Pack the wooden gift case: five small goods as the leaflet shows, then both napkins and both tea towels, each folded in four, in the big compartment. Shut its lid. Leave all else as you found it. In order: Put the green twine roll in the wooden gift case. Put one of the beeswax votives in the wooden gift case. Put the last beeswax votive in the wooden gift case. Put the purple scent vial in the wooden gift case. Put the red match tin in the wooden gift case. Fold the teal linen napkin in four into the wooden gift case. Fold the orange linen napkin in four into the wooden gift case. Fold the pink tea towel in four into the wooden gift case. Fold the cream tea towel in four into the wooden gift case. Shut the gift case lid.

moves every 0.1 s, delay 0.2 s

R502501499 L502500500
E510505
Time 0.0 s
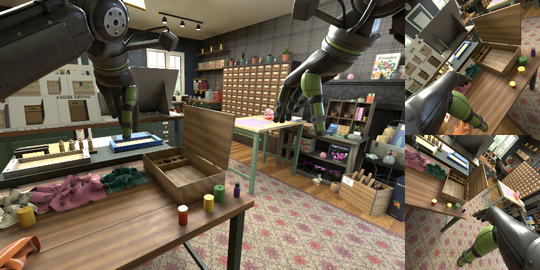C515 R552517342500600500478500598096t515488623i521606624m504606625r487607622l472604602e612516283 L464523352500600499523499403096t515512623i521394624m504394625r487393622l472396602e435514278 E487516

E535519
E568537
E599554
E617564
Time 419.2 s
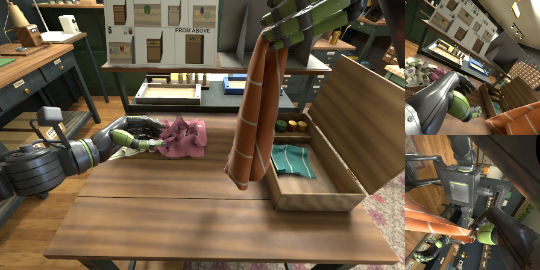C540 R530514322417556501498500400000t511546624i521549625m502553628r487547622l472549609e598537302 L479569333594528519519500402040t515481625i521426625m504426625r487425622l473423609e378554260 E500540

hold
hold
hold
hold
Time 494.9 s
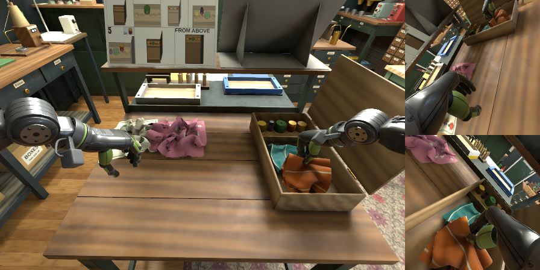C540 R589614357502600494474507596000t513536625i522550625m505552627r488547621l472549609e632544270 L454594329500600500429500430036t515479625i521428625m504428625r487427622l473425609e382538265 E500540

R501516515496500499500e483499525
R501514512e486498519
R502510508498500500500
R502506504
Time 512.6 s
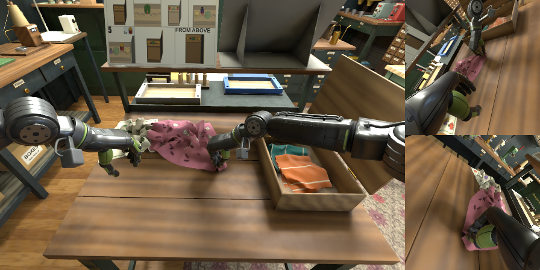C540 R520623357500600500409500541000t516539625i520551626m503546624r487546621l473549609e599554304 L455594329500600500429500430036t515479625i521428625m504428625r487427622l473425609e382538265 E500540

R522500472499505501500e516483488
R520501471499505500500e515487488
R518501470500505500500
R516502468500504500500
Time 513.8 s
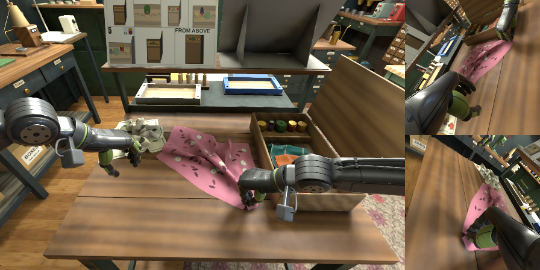C540 R538624323500600501419499558000t516539625i520551626m503546625r487547621l473549609e626548281 L455594329500600500429500430036t515479625i521428625m504428625r487427622l473425609e382538265 E500540

hold
R502500500
hold
hold
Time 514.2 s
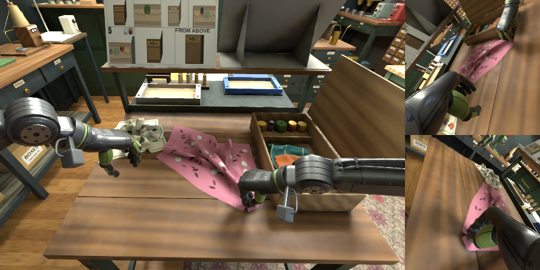C540 R538624322500600500419500558000t516539625i520551626m503546625r487547621l473549609e626549280 L455594329500600500429500430036t515479625i521428625m504428625r487427622l473425609e382538265 E500540

L504503504500504500500
L507507509500508500500
L510511516500512501500
L513513520501515501500
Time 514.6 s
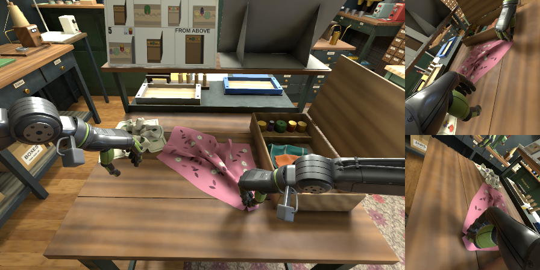C540 R538624323500600500419500558000t516539625i520551626m503546625r487547621l473549609e626548281 L455595331500600500426500433036t515479625i521428625m504428625r487427622l473425609e382538266 E500540

L514514522501516500500
R501501499 L514514522500516500500
L514514523500517500500
L513514522500517500500
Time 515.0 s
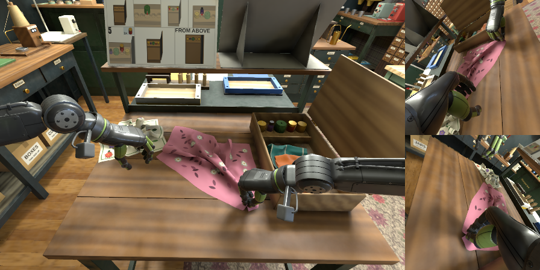C540 R538624323500600500419500558000t516539625i520551626m503546625r487547621l473549609e626548280 L460601340500600500413500451036t515479625i521428625m504428625r487427622l473425609e387539276 E500540

L513515522501517500500
L513515522501517500500
L513517522500516501500e523514523
Re493496508 L513519523500516501500
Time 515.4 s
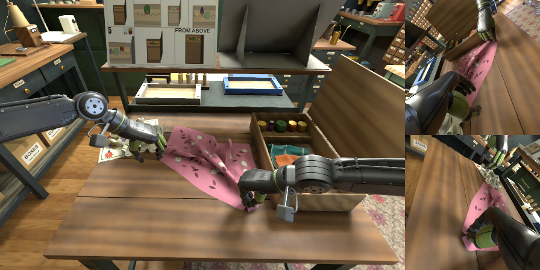C540 R538624322500600500419500558000t516539625i520551626m503546625r487547621l473549609e626548280 L465607350500600500403500474036t515479625i521428625m504428625r487427622l473425609e396544288 E500540

L513521523501517501500
L512521522501516500500
L510518518500513500500
L508513512500510501500
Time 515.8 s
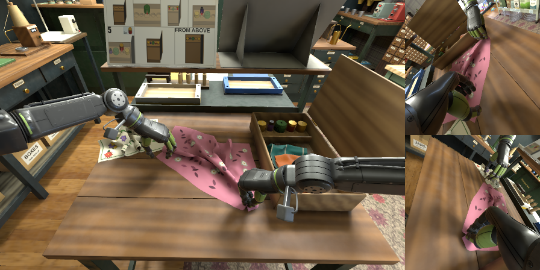C540 R538623322500600500419500558000t516539625i520551626m503546625r487547621l473549609e626548280 L470614360499600500400499499036t515479625i521428625m504428625r487427622l473425609e409550299 E500540

L505508506
hold
L500500499501500500500
hold
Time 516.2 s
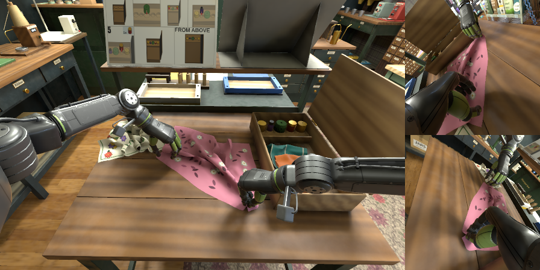C540 R538624322500600500419500558000t516539625i520551626m503546625r487547621l473549609e625548280 L473619365499600500401499510036t515479625i521428625m504428625r487427622l473425609e420556305 E500540

hold
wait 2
L500500499
hold
L500500499
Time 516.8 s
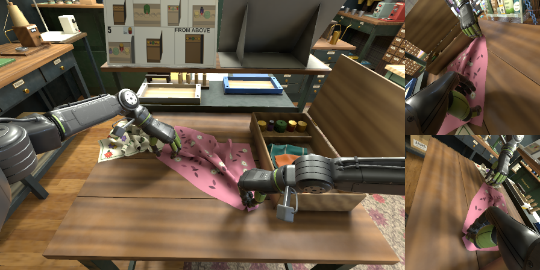C540 R538624322500600500419500558000t516539625i520551626m503546625r487547621l473549609e625548280 L473619365499600500401499511036t515479625i521428625m504428625r487427622l473425609e420556305 E500540

hold
hold
L501503500500501500500
L501507502500502500500
L500511504500503500500
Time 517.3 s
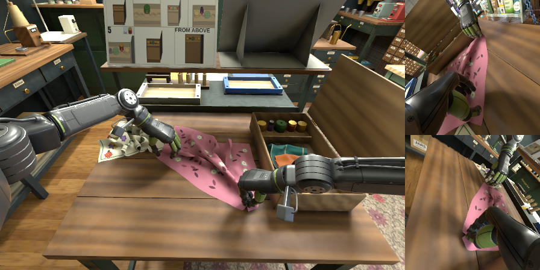C540 R538624322500600500419500558000t516539625i520551626m503546625r487547621l473549609e626548280 L472619365499600500401499511036t515479625i521428625m504428625r487427622l473425609e420556305 E500540

L500513505500504501500
L500514505500504501500
L501514505500503500500
L501511504500502500500
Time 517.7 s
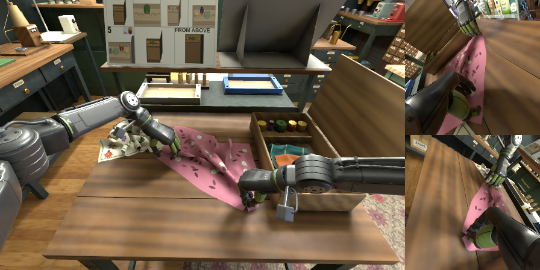C540 R538624322500600500419500558000t516539625i520551626m503546625r487547621l473549609e626548280 L472623367499600500401499515036t515479625i521428625m504428625r487427622l473425609e424559307 E500540

L501508503500502500500
L501504501
hold
hold
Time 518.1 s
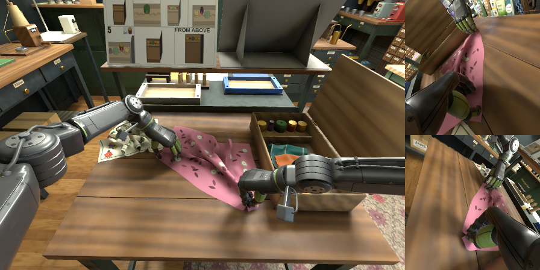C540 R538624322500600500419500558000t516539625i520551626m503546625r487547621l473549609e625548280 L472628370500600500402500519036t515479625i521428625m504428625r487427622l473425609e430563309 E500540

hold
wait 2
L501502498
L501504498
L501504498
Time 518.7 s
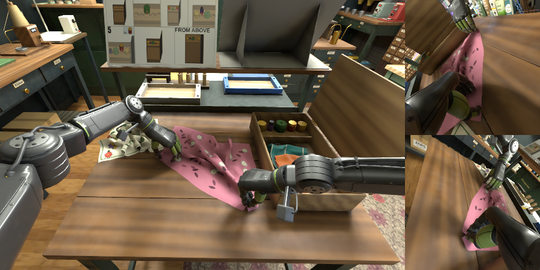C540 R538623322500600500419500558000t516539625i520551626m503546625r487547621l473549609e625548280 L472628370500600500402500519036t515479625i521428625m504428625r487427622l473425609e430563309 E500540

L501504499
L501505499i500499501
hold
hold
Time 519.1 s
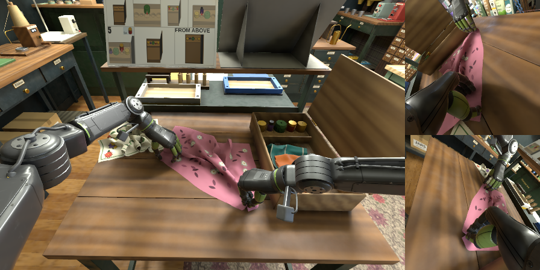C540 R538623322500600500419500558000t516539625i520551626m503546625r487547621l473549609e626548281 L472629370500600500402500519036t515479625i521429625m504428625r487427622l473425609e431564309 E500540

L500505498500500501500
hold
Lt500499499i499498500
hold
Li499497501
hold
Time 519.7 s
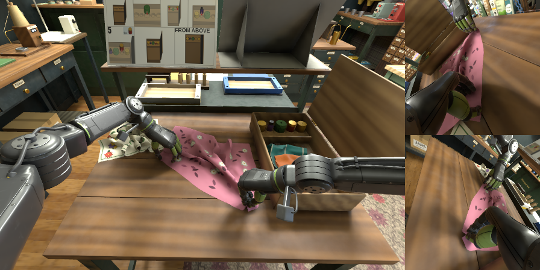C540 R538624322500600500419500558000t516539625i520551626m503546625r487547621l473549609e625548281 L472629370500600500402500519035t515479624i521429625m504428625r487427622l473425609e431564309 E500540

L501505499t500497501i500503501m500505500r500506500l500505500
L502505499500500500500i500505500
L503505498t500496501i500506500m500505500r500506500l500505500
L502504498t500495500i500506500m500505500r500506500l500505500
L503504498t500494500i500506500m500505500r500506500l500505500
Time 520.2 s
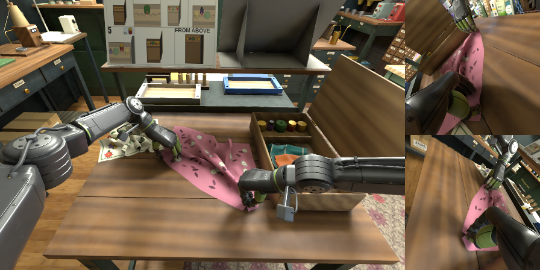C540 R538624323500600500419500558000t516539625i520551626m503546625r487547621l473549609e625548281 L473629370501600500402501519029t515476625i521432626m504432625r487432622l472429609e431564309 E500540

L503505498t500494500i500507500m500505500r500506500l500505500
L503504498500500500500t500494500i500507500m500505500r500506500l500505500
L502505498t500494500i500507500m500505500r500506500l500505500
L502505498t500494500i500507500m500505500r500506500l500505500
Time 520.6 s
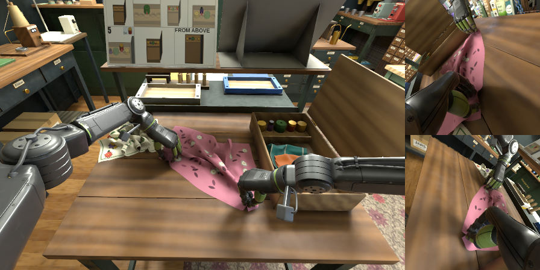C540 R538624322500600500419500558000t516539625i520551626m503546625r487547621l473549609e625548281 L474629370501600500402501519017t515471625i521438626m504438625r487439622l472435609e431564309 E500540

L502505498t500493499i500508499m500505500r500506500l500506500
L502505498t500493500i500508499m500505500r500506500l500506500
L502505498t500494500i500508499m500506500r500506499l500506500
L503505498t500493499i500502499m500506499r500505499l501506500
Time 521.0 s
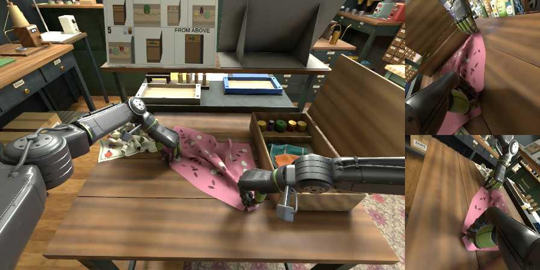C540 R538624322500600500419500558000t516539625i520551626m503546625r487547621l473549609e625548281 L475629370502600500402502519003t515464625i521446626m504445626r487447622l472442609e431565309 E500540

L503505497t500497499m500506499l501506500
Lt501489497i499506498m500503498
L502504498t502478492i499512496m501504497
Lt504468486i498518493m501507496
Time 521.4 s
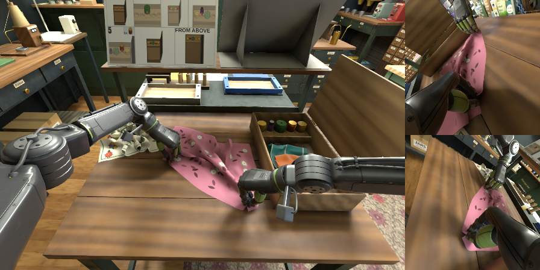C540 R538623322500600500419500558000t516539625i520551626m503546625r487547621l473549609e625548281 L476629369501600500402501519001t514464626i521447626m504449626r487453621l473450610e431564309 E500540

Lt504466484i498519492m501509496
Lt504466484m500509495
L501505497t503465484m500510495
Li497519492
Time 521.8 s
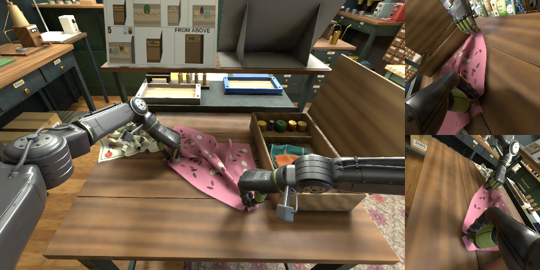C540 R538624322500600500419500558000t516539625i520551626m503546625r487547621l473549609e625548281 L476629369501600500402501519000t515462625i523449626m505448626r487453621l473451609e432564309 E500540

hold
hold
hold
R502497500 L500497497500499501500i500519492
R502492499 L499489495500498501500
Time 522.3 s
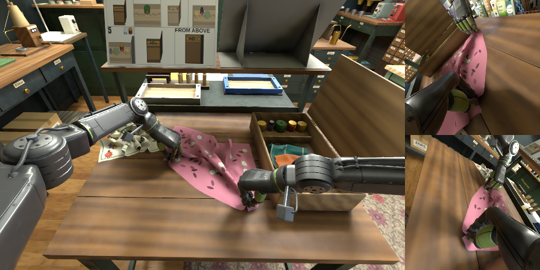C540 R538623322500600500419500558000t516539625i520551626m503546625r487547621l473549609e625548281 L476629369501600500402501519000t513462625i519449626m503448626r487453621l473451609e431564309 E500540

R501486498 L498477492500497500500
R501481498500499499500 L497469488500496500500
R502477498501498499500 L494466485500495500500e469478489
R501474498500497500500 L493468483500494500500
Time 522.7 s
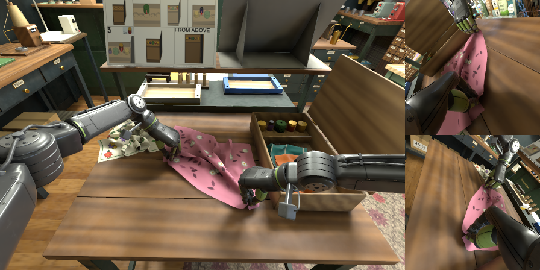C540 R538620322500600500419500558000t516539625i520551626m503546625r487547621l473549609e626546279 L475624367500600500401500516000t513462625i520449626m503448626r487453621l473451609e426561308 E500540

R502473498500496500500 L493470480500493500500
R502473498500496500500e496482501 L492472479500493500500
R502473498500496500500e494482502 L491472479500493500500
R501473498500496500500 L491472479499493500500
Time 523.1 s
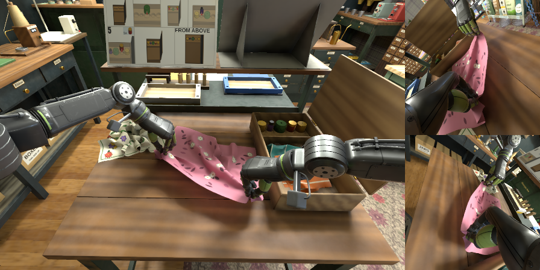C540 R538609322501600500416500555000t516539625i520551626m503546625r487547621l473549609e627541277 L472610361500600500400500507000t513462625i520449626m503448626r487453621l473451609e414552302 E500540

R501473498499497500500 L492473478499493500500
R502473498499497500500 L493472478500493500500
R501473497500496500500 L493472478500493500500e477484476
R500473496500496501500 L493472478500493500500
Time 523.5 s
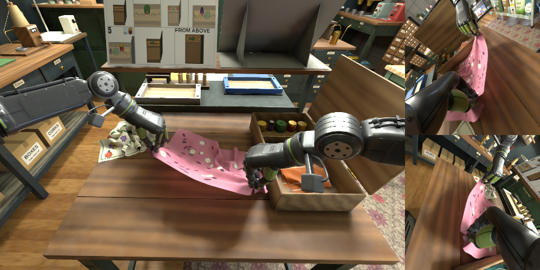C540 R538597321501600500413501550000t516539625i520551626m503546625r487547621l473549609e628537274 L468598352500600500400500497000t513462625i520449626m503448626r487453621l473451609e403545295 E500540

R500473496500497501500 L494472477500493500500
R500473496500497500500e492483505 L494473477499493500500
R499473496500496500500e490481506 L494473477499493500500
R499473495500496500500 L494473477500494500500
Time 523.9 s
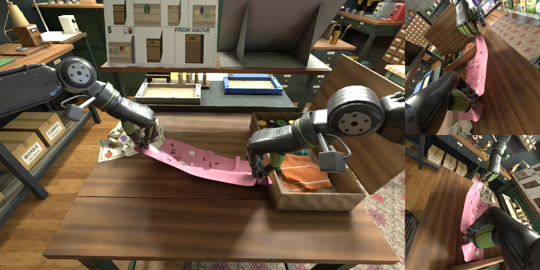C540 R538585320500600500411500545000t516539625i520551626m503546625r487547621l473549609e628534272 L465586343500600500401500486000t513462625i520449626m503448626r487453621l473451609e395538286 E500540

R499474495500497500500 L495473476500494500500
R499474495500497500500 L495473476500494500500
R499474494500496500500 L496473476499494500500
R499474494500496500500 L496473476499494500500
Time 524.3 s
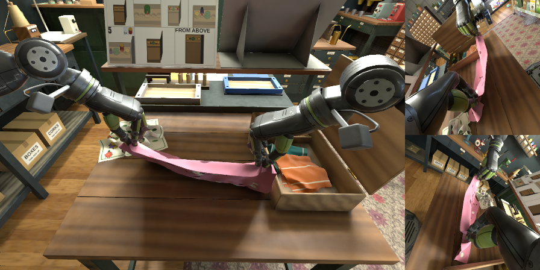C540 R537573319500600500409500541000t516539625i520551626m503546625r487547621l473549609e628530271 L462574333500600500403500476000t513462625i520449626m503448626r487453621l473451609e389535277 E500540

R499474493500497500500 L497472477500494500500
R500472491500498500500e489481504 L497472477500495500500e490495478
R500472490500498500500e489480503 L498472477499495500500
R501473490500498500500e489482503 L499472478500496500500
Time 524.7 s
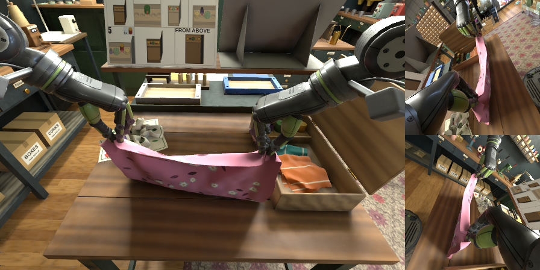C540 R536561316500600500407500536000t516539625i520551626m503546625r487547621l473549609e626526271 L459562323500600500405500467000t513462625i520449626m503448626r487453621l473451609e385532270 E500540

R501478491500498500500 L500477482500497500500
R501485493 L501484486500498500500
R501493496 L501492493
hold
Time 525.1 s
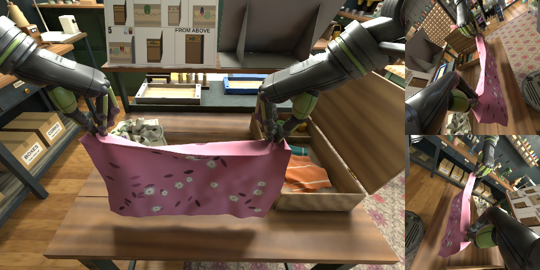C540 R535550313500600501406500533000t516539625i520551626m503546625r487547621l473549609e625522270 L458550315500600500408500462000t513462625i520449626m503448626r487453621l473451609e384529264 E500540

R502500499500499500500
L502501499
hold
hold
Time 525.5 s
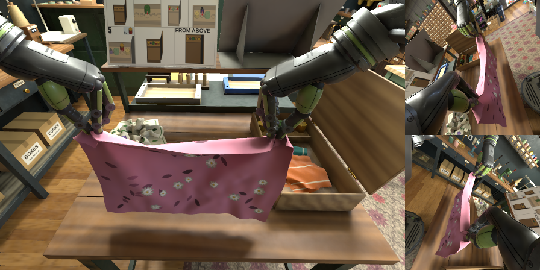C540 R535548312500600500405500533000t516539625i520551626m503546625r487547621l473549609e625521270 L458548313500600500408500461000t513462625i520449626m503448626r487453621l473451609e384528264 E500540

hold
hold
hold
hold
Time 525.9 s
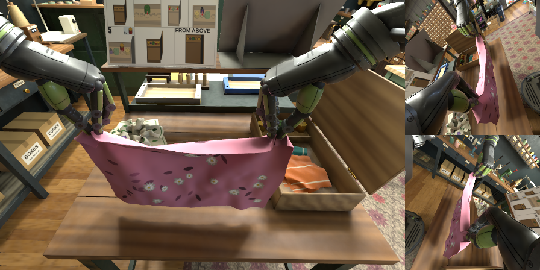C540 R535548312500600500405500532000t516539625i520551626m503546625r487547621l473549609e625521270 L458549313500600500408500461000t513462625i520449626m503448626r487453621l473451609e384528264 E500540

hold
hold
hold
hold
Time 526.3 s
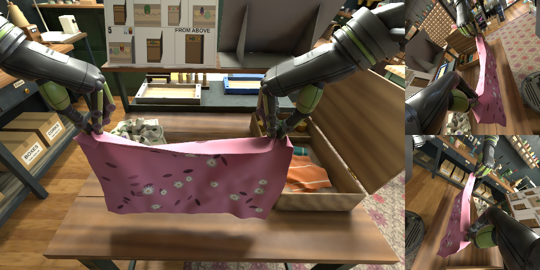C540 R535548312500600500405500532000t516539625i520551626m503546625r487547621l473549609e625521270 L458549313500600500408500461000t513462625i520449626m503448626r487453621l473451609e384528264 E500540

hold
hold
hold
hold
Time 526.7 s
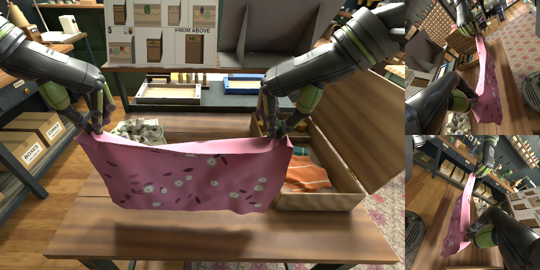C540 R535548312500600500405500532000t516539625i520551626m503546625r487547621l473549609e625521270 L458549313500600500408500461000t513462625i520449626m503448626r487453621l473451609e384528264 E500540

hold
hold
hold
hold
